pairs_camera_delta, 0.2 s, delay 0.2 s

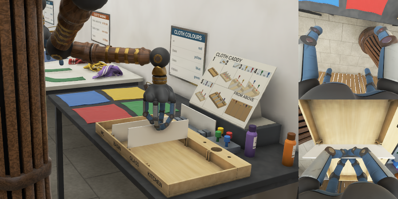R 40 109 1656, -1 97 22, 96 7 -27, 6, tips 0 -13 176, 11 -2 177, -1 12 176, -12 1 176. L -545 -193 2011, -3 96 28, 99 7 -13, 195, tips 0 110 179, 110 0 179, 0 -110 179, -110 0 179. Base. Camera 1521, 3 -96 -29

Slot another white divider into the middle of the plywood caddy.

R: position x=-1 y=+9 z=+3 rotation rx=+0.1 ry=+0.0 rz=+0.0 grip=-6 thumb thumb_x=-3 thumb_y=+18 thumb_z=-13 index index_x=-21 index_y=+16 index_z=-15 middle middle_x=+6 middle_y=-20 middle_z=-13 ring ring_x=+21 ring_y=-14 ring_z=-14 | base forward=+0 left=+0 turn_left=+0.0
